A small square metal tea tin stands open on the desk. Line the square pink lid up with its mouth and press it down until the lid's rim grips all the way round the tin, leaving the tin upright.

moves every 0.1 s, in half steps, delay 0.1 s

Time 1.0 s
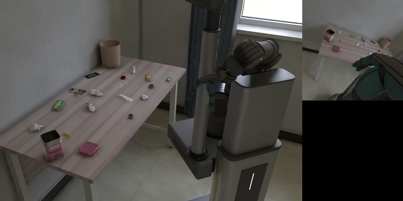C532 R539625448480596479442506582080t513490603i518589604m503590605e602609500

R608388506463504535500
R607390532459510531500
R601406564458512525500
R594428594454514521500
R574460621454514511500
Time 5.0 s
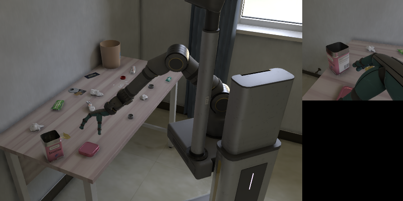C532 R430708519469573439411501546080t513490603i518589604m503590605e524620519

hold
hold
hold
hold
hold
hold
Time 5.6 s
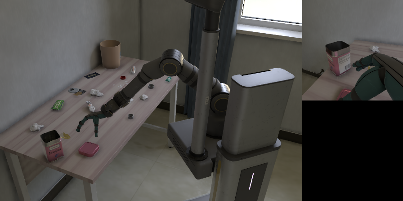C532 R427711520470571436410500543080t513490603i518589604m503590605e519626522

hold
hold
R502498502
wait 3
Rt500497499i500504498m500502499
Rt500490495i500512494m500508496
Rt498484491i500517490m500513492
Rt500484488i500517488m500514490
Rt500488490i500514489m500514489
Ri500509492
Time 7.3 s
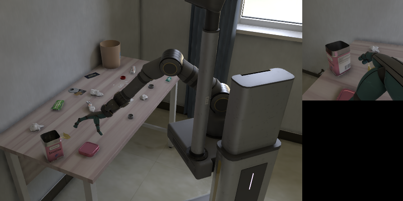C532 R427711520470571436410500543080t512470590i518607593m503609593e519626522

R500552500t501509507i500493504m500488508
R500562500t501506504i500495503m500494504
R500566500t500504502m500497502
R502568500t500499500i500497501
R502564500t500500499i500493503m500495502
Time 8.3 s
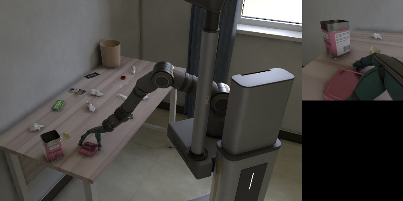C532 R427732520470571436410500543080t513484601i518588604m503590605e511640522

Rt500505502i500495500m500495500
Ri500494500m500495500
Ri500494500m500495500
Rt500502501i500494500m500494500
Rt500498499i500499500m500495500
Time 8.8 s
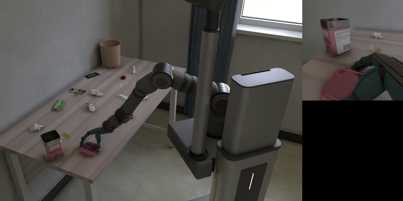C532 R427733520470571436410500543080t513489603i518581605m504583605e511641522

Rm500494500
R500500502m499494501
Ri500498500m499500500
Rt500506502i500494501m499499500
Rt500512503i500491501m500498500
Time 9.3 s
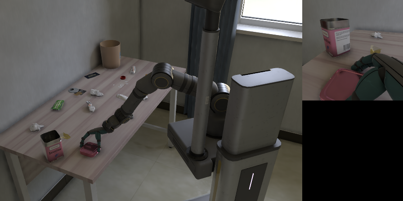C532 R427733520470571436410500543080t513487602i518579605m504579605e511641522

Rt500515504i500490501m500496500
hold
R502496502t499518504i499486499m500490499
R502476500500502500500i499486500m500490500e506484490
R498450500500504500500m500491500e514466488
R492418498498514500500e526442482
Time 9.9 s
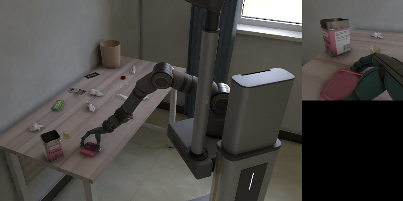C532 R427733520470571436410500543075t514489603i518575605m504577605e511640522

R482394496496522500500t499514502i500491499m500493499e536428481
R470376493494532500500t500514502e542424477
R454370491494536500500
R436376489492540500500
R418386485492540500500
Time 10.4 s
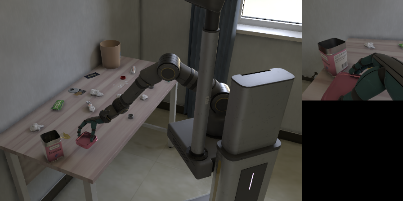C532 R423714519461569439417502556062t513496605i518567605m504574605e518628518

R398408482492540500500
R386432480494540500500
R380466480494538500500
R384494480494534500500
R404518484496524502500
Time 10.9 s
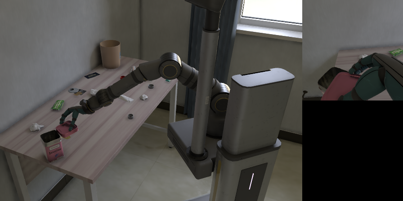C532 R403697516446567449434505575062t513496605i518567605m504574605e517629518

R428530491
R458524497
hold
R494504502
hold
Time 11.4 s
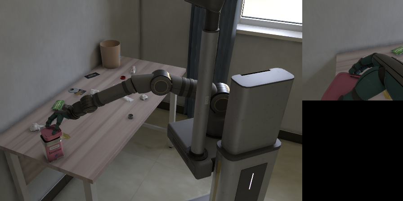C532 R389700514441566453442506582062t513496605i518567605m504574605e509647519

hold
hold
R500500502498500500500
R498500502496500498500
R494500502
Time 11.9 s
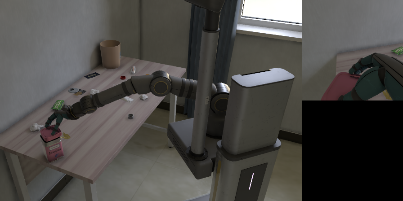C532 R389701514441566453442506582062t513496605i518567605m504574605e509647518

R492500502494500496500
R490500500494500496500
R488502502492500496500
R490502502
R494506504494500498500
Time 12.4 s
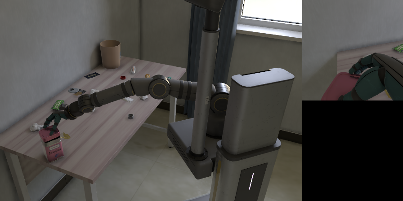C532 R387701513443565451443511581062t513496605i518567605m504574605e507653520

R500508504
R504508502498500500500
R508506500
R510504498
R510502500500500502500
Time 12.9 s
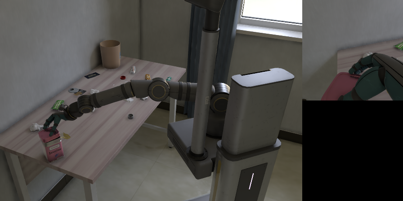C532 R387703514443565450443513581062t513496605i518567605m504574605e507656521

R510504500502500506500
R508508500502500510500
R506512500502500512500
R504512500502500512500
R502512502502500510500
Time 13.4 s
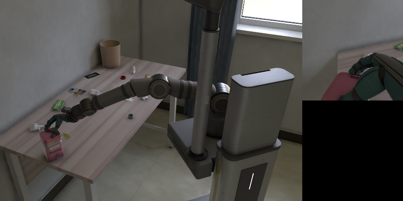C532 R388704513440562450442509581062t513496605i518567605m504574605e508651520

R502510502
R500508502
R502508502
R502506502500500502500
hold
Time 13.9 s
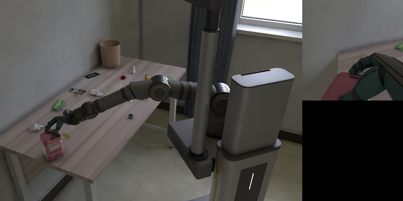C532 R388706513438561451442506581062t513496605i518567605m504574605e508652517

hold
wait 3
R502506500
R502512500
R502516500
R500522502
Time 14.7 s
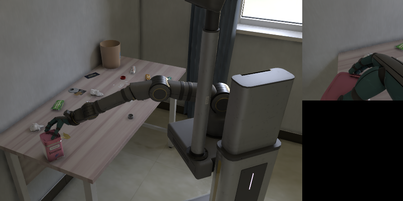C532 R388707513437560451442506581062t514496605i518567605m504574605e508652516

R500526500
R500530500
R502532500
R502534500
R502534500
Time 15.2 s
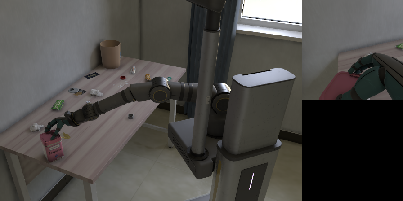C532 R388708514436559450441505581062t517495605i520566605m504573605e507654516

R500536500
hold
hold
hold
R502530498
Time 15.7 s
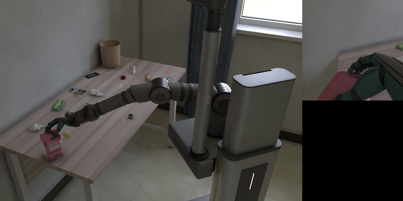C532 R388708514436558450441504581062t519494605i521566605m504573605e507655515

R502510498
R502492498t495515502
R500486498t495508501i497504501m499502500
R502486498t496495498i498520499m499516499
R502488500t495486494i500530495m500522496
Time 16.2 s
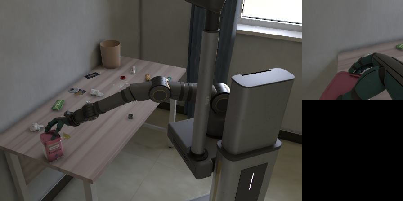C532 R388707513437560451442505581063t515496605i519568605m503576605e507653515

Rt496483493i499528493m500521495
R502490504t499489495i499514495
R502488502m500505498
R502476502t501499499
R504460500
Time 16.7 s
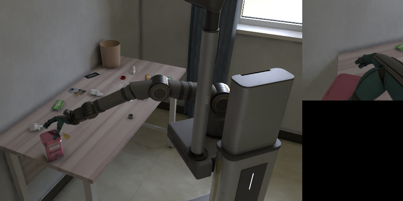C532 R388706514437560451442506581080t512480599i518598599m503599600e508651516

R510436500
R518418500
R532410501
R542412501
R544426499
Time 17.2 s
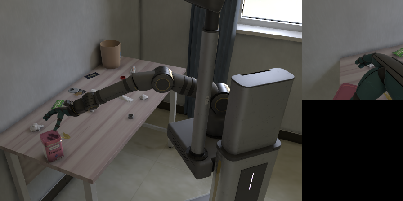C532 R390693513437560451442506581080t513480598i518598599m503599600e510642517

R540446499
R528468500
R516484502
hold
hold
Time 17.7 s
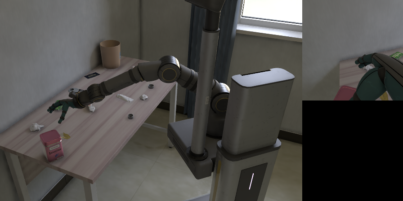C532 R396684513437560451442506581080t513480598i518598599m503599600e516630516

hold
hold
hold
hold
hold
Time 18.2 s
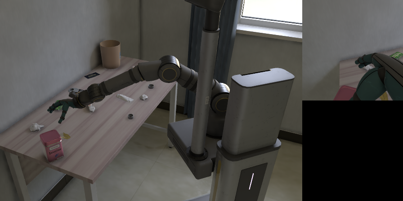C532 R396684513437560451442506581080t513480598i518598599m503599600e516630516

hold
hold
hold
hold
hold
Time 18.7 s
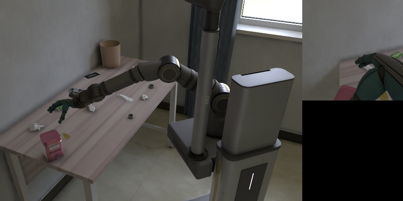C532 R396684513437560451442506581080t513480598i518598599m503599600e516630516

done
